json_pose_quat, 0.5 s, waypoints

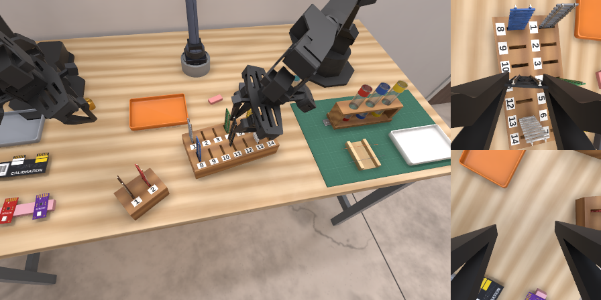R 325 -268 189, -16 27 -95, 85 53 0, 50. L 390 43 166, -16 -38 -91, -99 0 17, 29. Camera 700 -71 588, -50 15 -85, 20 98 6
{"right": {"position": [0.325, -0.268, 0.189], "rotation": [0.138, -0.481, -0.862, -0.079], "gripper": 0.050}, "left": {"position": [0.390, 0.043, 0.166], "rotation": [0.196, 0.701, -0.681, 0.075], "gripper": 0.029}}

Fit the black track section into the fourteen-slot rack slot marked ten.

{"right": {"position": [0.326, -0.268, 0.189], "rotation": [0.138, -0.480, -0.862, -0.080]}, "left": {"position": [0.395, 0.026, 0.157], "rotation": [0.203, 0.696, -0.687, 0.060], "gripper": 0.019}}
